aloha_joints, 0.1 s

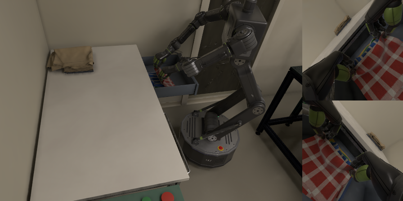R joints 51 43 -94 82 0 -10 63, 520 -154 722, 26 12 -96, 72 64 27, 0, tips 16 45 122, 21 60 125, 4 61 125, -13 56 121, -28 57 109. L joints 53 8 -109 84 0 -83 109, 461 -4 721, 26 11 -96, -96 -8 -27, 0, tips 16 -45 121, 20 -59 125, 4 -60 124, -13 -56 121, -28 -57 109. Torso joints 449. Base. Camera 407 1422 1759, 7 -74 -66, -99 -15 6
[0.926, 0.144, -1.901, 1.461, 0.002, -1.449, 1.894, 0.00, 0.016, -0.045, 0.121, 0.020, -0.059, 0.125, 0.004, -0.060, 0.124, -0.013, -0.056, 0.121, -0.028, -0.057, 0.109, 0.883, 0.754, -1.635, 1.429, -0.001, -0.170, 1.094, 0.00, 0.016, 0.045, 0.122, 0.021, 0.060, 0.125, 0.004, 0.061, 0.125, -0.013, 0.056, 0.121, -0.028, 0.057, 0.109, 0.449, 0.000, 0.000, 0.000]

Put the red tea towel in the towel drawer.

[0.911, 0.137, -1.907, 1.385, -0.025, -1.394, 1.904, 0.00, 0.018, -0.058, 0.115, 0.020, -0.049, 0.121, 0.004, -0.057, 0.123, -0.013, -0.056, 0.121, -0.028, -0.057, 0.109, 0.840, 0.696, -1.582, 1.328, -0.033, -0.128, 1.086, 0.00, 0.017, 0.058, 0.116, 0.020, 0.049, 0.121, 0.005, 0.055, 0.123, -0.013, 0.056, 0.121, -0.028, 0.057, 0.109, 0.449, 0.000, 0.000, 0.000]
